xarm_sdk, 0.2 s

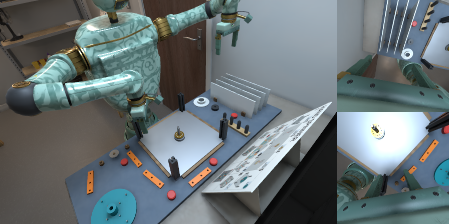R 395 -125 960, 2 1 -100, 80 -60 1, 58. L 385 394 1108, 0 0 -100, 0 -100 0, 110. Base. Camera 893 -313 1452, -65 40 -65, 62 78 -13
right.set_servo_cartesian([395.1, -125.0, 959.7, 179.4, -0.9, 53.0])
right.set_gripper_position(445)
left.set_servo_cartesian([384.5, 394.0, 1108.3, 179.9, 0.1, 0.1])
left.set_gripper_position(850)
base.move(0.0, 0.0, 0.0)

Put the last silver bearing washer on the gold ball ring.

right.set_servo_cartesian([366.9, -181.2, 963.8, 179.8, -0.2, 50.0])
left.set_servo_cartesian([384.5, 393.7, 1108.5, 180.0, 0.1, 0.1])
